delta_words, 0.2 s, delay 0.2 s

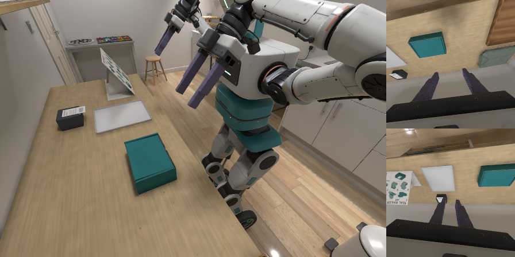R -164 213 861, -60 79 -13, 21 0 -98, 30. L -16 214 417, -56 79 -25, 42 1 -91, 76. Base. Camera 1404, 0 61 79, 100 0 0

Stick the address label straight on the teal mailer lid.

R right 0 L left 1 away 1 tipnear 1 B500500387
